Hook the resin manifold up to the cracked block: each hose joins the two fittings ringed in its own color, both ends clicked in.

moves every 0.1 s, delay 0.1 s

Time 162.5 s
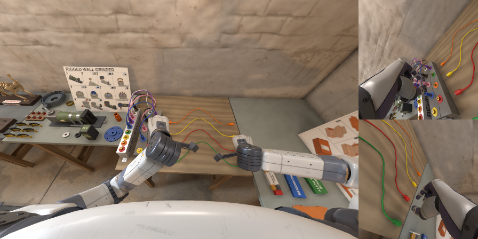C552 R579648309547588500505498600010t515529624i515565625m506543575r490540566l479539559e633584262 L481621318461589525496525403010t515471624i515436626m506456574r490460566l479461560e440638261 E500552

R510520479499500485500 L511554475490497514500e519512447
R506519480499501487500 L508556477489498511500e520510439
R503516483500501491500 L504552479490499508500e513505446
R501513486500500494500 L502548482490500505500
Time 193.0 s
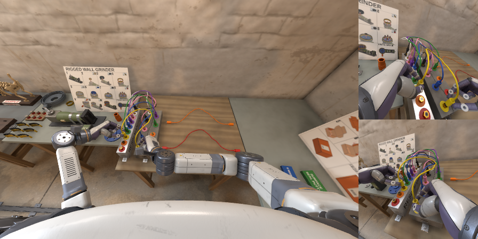C552 R450645316425565506504495600001t518536624i516560625m507545563r490543556l478542551e568624285 L426640333579561499496504400003t515466624i516441625m506455563r490457556l478459551e420638241 E500552

Lt501484495i502515494
Lt502482494i503517494
R500504500499499499500t500523491i505476489 L500503500500499500500t502476490i504524489
R500507499499497499500t500524490i505475488 L499505499500497500500t503475489i505525488
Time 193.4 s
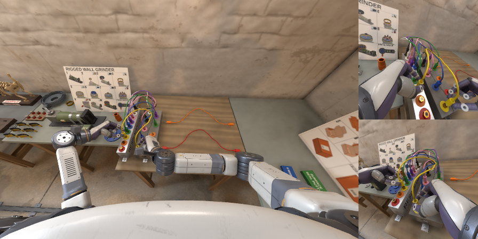C552 R450645316425566506504496600001t517536624i516560625m507545563r490543556l478542551e568624286 L426640333579561499496504400002t516465624i517441625m506455563r490457556l478459551e420638240 E500552

R500509500500494499500 L499507499500494500500t502474489i504526488
R500510500500491499500 L500508499500491500500
R500510501499491499500 L500509499499491500500e508502484
R500510501499494499500 L500509499499494500500e500500484
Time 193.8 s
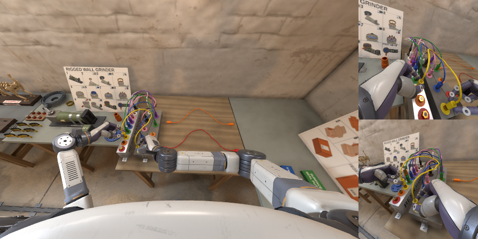C551 R450646316424565498493495600001t518535624i516559624m507545563r490543556l478542551e571622288 L425641334579561509507505400002t516465623i516441625m506455563r490457556l478459551e423639237 E500552

R499510500499500499500 L499508500499500500500e491498492
R499509499499507499500 L499507501499507500500
R499509498498511499500 L499507502498510500500
R498509498498509499500t498525489 L500507502499509500500
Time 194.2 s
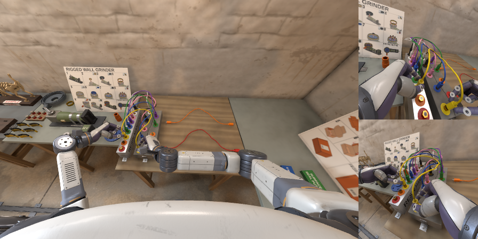C551 R451646316424565503500495600001t518535624i516559624m507545563r490543556l478542551e570624286 L425641334579561504501505400002t517465623i516441625m506455563r490457556l478459551e419638237 E500552

R498509499499505498500 L500507501499506500500
R499509500499502498500
hold
hold
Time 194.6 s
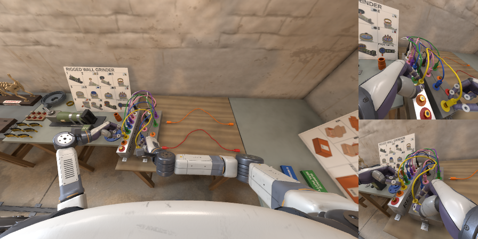C551 R450646316424565506504495600001t517536624i516559624m507545563r490543556l478542551e568625284 L425641334580561500496505400002t517465623i516441625m506455563r490457556l478459551e417637239 E500552

R499506500e499499502 L500508499498496501500t500475490
R499503500t498519493i503481493e499498503 L500508498498491501500
R499502501t499506498i501493498 L500509498499488500500
R499502501t501499500i500501500 L500509498499490500500
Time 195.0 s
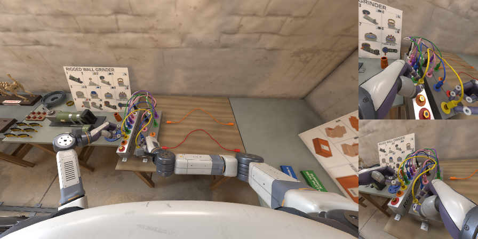C552 R451646315425566506504495600002t517535624i516560625m507545563r490543556l478542551e568625285 L426642334579561507506505400002t517465623i516441625m506455563r490457556l478459551e420638235 E500552

R499502501t501499500 L500509499499500500500
R498501501 L500509501498509501500
R498499501 L500509502498512501500
R498496501 L500508501498509501500t498475489
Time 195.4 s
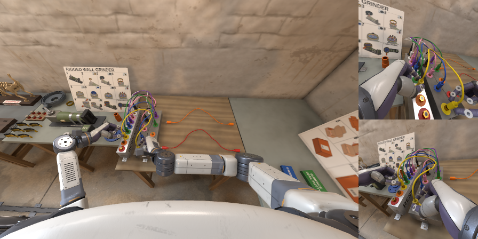C552 R450646315425566506504496600004t518533624i516561625m507545563r490543556l478542551e568625285 L425642334579561503500505400002t518465624i516441625m506455563r490457556l478459551e418637237 E500552

R499492501 Lt501475489
R499490501
R499492501
R499496501t499498500m500500502r500499501l500499501
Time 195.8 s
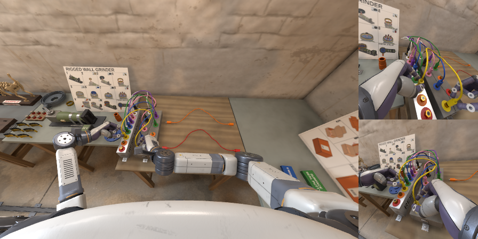C552 R450643315425566506504496600003t518534624i516561624m507545563r490543556l478542551e568624286 L425642334579561500496505400001t518464623i516441625m506455563r490457556l478459551e417637238 E500552

R499499502m500498503r500499502l500500502
Rt498497500i500501501m500499507r500498506l501498505
Ri499502501m499500505r500499504l500499503
Rm499500504l501498505
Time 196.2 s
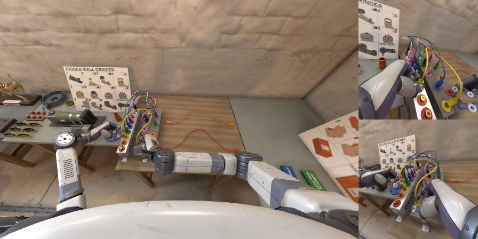C552 R450642316425566506504496600007t516531624i515562625m506543569r490541561l478540555e567624286 L425642334579561500496505400001t518464623i516441625m506455563r490457556l478459551e417637238 E500552

Rt499499500m500500502r500498503
Rm500500502r500498504l501499503
Rm500500502
R499501501m500500502r500500502l500500502
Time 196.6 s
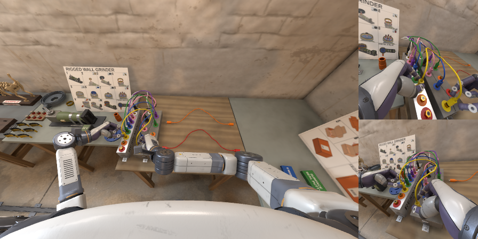C552 R450642316425566506504496600007t515530624i515563625m507543572r490539565l478539559e567624286 L425642334579561500496505400001t518464623i516441625m506455563r490457556l478459551e417637238 E500552

Rm500500502
R499501501m500500502r500501501
Rm500500502r500501501
hold
Rm500501501
R500501501 L501506499t499480492i504522490
R501501502 L501504499t498484494i503519492
Rt500504500i501495500 L501503499t499492497i502510497
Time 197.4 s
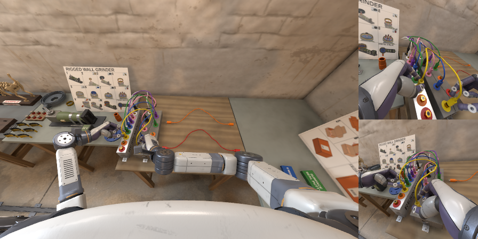C552 R450642316425566506504496600008t515530624i515563625m507544574r490540566l478539560e568624286 L425642334579561500496505400002t518465624i516441625m506455563r490457556l478459551e417637238 E500552

R501500502 L501502499t501500500i501500500
Ri501495500 Lt501502500i500498500
Rt499503500i500495500 L500501499i500498500
Rt499503500i500495500 L500499500
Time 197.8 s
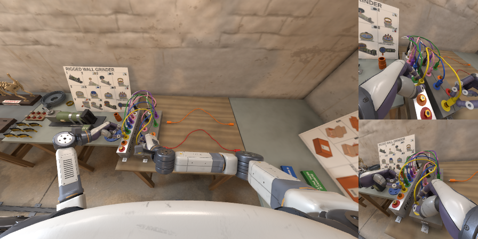C552 R451642316425566506504496600000t515535624i516557626m507544574r490540566l478539560e568624286 L426642333579561499496504400006t519467624i516438625m506455563r490457556l478459551e417637238 E500552

Rt500503500i501495500 L500496500
R499501500t500504500i500499499 L501493501
R498503499t501503499i501496498 L501490501
R498505499t500507498i501492497m500500498r500500498l501500498 L501490501
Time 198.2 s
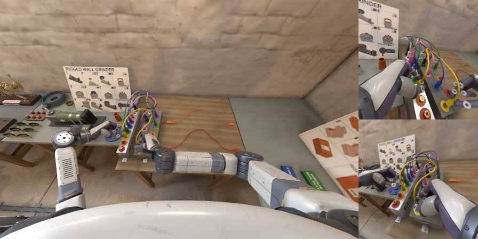C552 R450642316425566506504496600000t515536625i516556626m507544574r490540566l478539560e568624286 L426639333579561499496504400006t519467624i516438625m506455563r490457556l478459551e416637238 E500552

R499508499t501509497i502488496m500500497r500500497e500500500 L500493500
R500511500m500500497l501500497 L500497500t498501500i499500500m500499503r500501504l501502502
R501514500m500500497r500500497 Lt497502501i499499500m500501507l500502505
R501515501m500500497r500500497l501500497 Lm500502508r500503504l500501504
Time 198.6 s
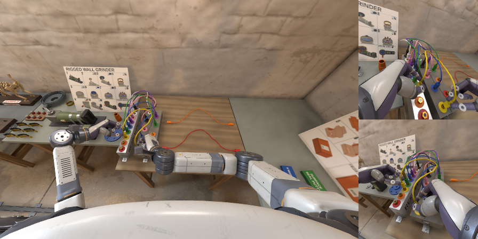C552 R450643316424565506504495600000t518536624i517554625m507544571r490540563l479539557e568624286 L426637333579562499496504400007t517468624i516438625m506455565r490458559l479460553e415636239 E500552

R501515501m500500497 Lm500501504r500501505l500501503
Rm500500497r500500497l500500498 Lt499501500m500500502r500501505
Rm500500497l500500498 Lm500500502l500500502
Lm500500502l501500502
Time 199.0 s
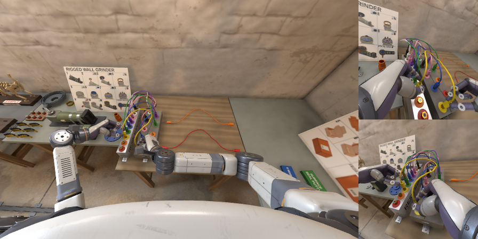C552 R450644317424565506504495600000t519536624i517554625m507544566r490540559l479540553e568624286 L426637333579561499496504400008t515470624i515437625m506456571r490460565l479461557e415636239 E500552

Rm500500497r500501498l500501498 Lm500500502r500500502
Lm500500502r500500501l501500502
Lm500500502l500500502
Rm500501498r499501499l500501498 Lm500500502
L498501502
L498501503
Rr500501499
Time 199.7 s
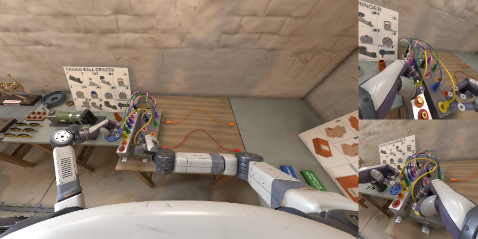C552 R450644317424565506504495600000t519536624i517554625m507545563r490541557l478541551e568624286 L426637334579561499496504400008t515470624i515437625m506456574r490460566l479461559e415636239 E500552

L499501502
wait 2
R501515499 L500501501
R501516499 L501501502t499495500i500505500
R501518499
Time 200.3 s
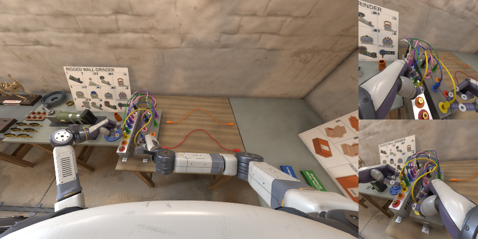C552 R450644316424564507504494600000t519536624i517554625m507545563r490542556l478541551e568624285 L426637334579561499496504400007t515469624i515438625m506456574r490460566l479461559e415636239 E500552

R501520499 Lt500495500i501505500
R501521499 Lt500496500i500505500
L499502501t500496500i500505500
Lt500496500i500505500
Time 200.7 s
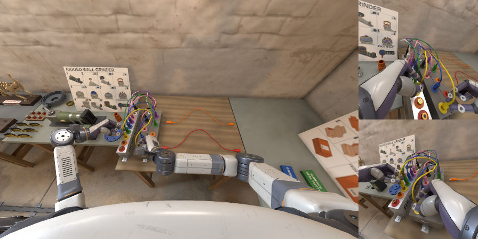C552 R450645316424564507504494600000t520536624i517554625m507545563r490542556l478541551e568625285 L426638334579561499496504400000t515464625i516444626m506456574r490460566l479461559e415636239 E500552

R501517499 Lt500498499i500503499
L498503501t501493498i502509497m500500499r500500499l500500499
L497505501t501488496i502513495m500500497r500500497l501500497
L497506501
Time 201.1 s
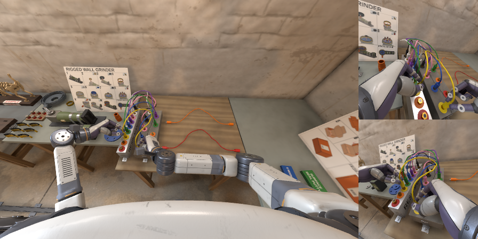C551 R450645317423564507504494600000t520536624i517554625m507545563r490542556l478541551e568625285 L426638334579561499496504400000t516463625i516445626m506456573r490460565l479461558e415636239 E500552

L498508501i502512496m500500497r500500497
L498510501m500500497r500500497l501500498
L498512501m500500497l501500498
hold
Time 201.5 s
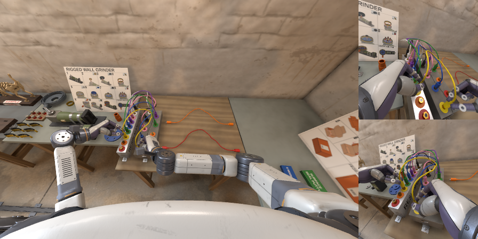C551 R450645317423564507504494600000t520536624i517554625m507545563r490542556l478541551e568625285 L425639334579561500496505400000t519463625i517445626m506456569r490460561l480461555e415637240 E500552

L499511500m500500497r500500497l500500498
hold
hold
R500513500 L500512501m500500497r500499498l500499498
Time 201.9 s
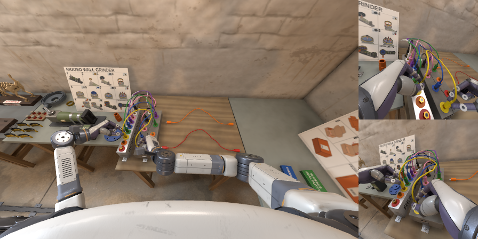C551 R450645317423564507504494600000t520536624i517554625m507545563r490542556l478541551e568625285 L425639334579561500496505400000t519463624i517445626m506456566r490460559l479461553e415637239 E500552

R500508500 L499514501
R499505501 L499515500
R499502501 L500515499m500499498r499499499l500499499
R500501501
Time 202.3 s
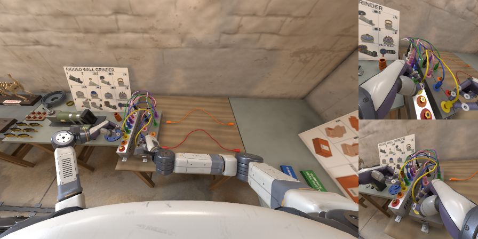C551 R450645316425565506504495600000t518536624i517554625m507545563r490542556l478541551e568625285 L425640334579561500496505400000t520462624i517445626m506456563r490459557l479460552e416637239 E500552

Rr500501500
Rt498505498i501494498m500500502r500500501l500499501e501498503 Lr500499499l500499499
R501502501t497498499i499503499m500499504r500499504l501499505
Rt497493500i498509500m500497508r500499506l501497506
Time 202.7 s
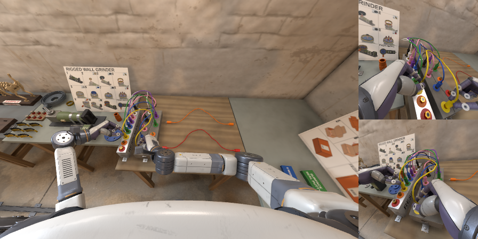C551 R450644316425566506504495600000t517536624i517556625m507545564r490542558l478540552e568624286 L425640334579561500496505400000t520462624i517445626m506455562r490458556l478458551e416637239 E500552

R501502501i498510500m500499509r500499505l501499507
Rt498493501i499509500
Ri500503500r500500502
Rt500499500m499500502r500500502
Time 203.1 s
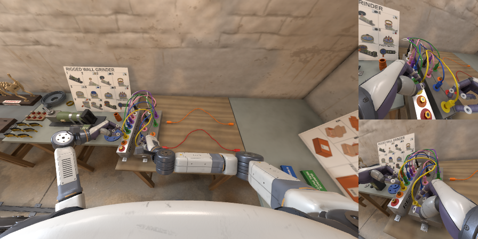C551 R451645316425566506504496600011t515528625i515565625m507544573r490541563l479539559e568624286 L425640334579561500496505400000t520462624i517445626m506455562r490458556l478458550e416637239 E500552

Rr500500502l500500501
Rt500501500r500500502
hold
R498501502r500499501
hold
R499501502
hold
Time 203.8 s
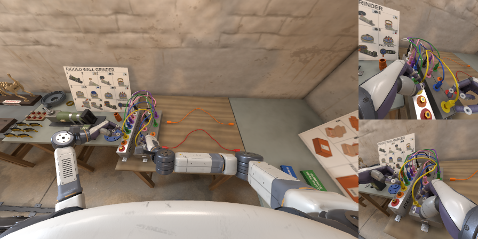C551 R450645316425566506504496600010t515529624i516565625m506543574r490540566l479539560e568624286 L425640334579561500496505400000t520462624i517445626m506455562r490458556l478458550e416637239 E500552

hold
L501508500t497485495i502515494r500499500
R499501502 L501505500i502516494
L501503501
L501501501
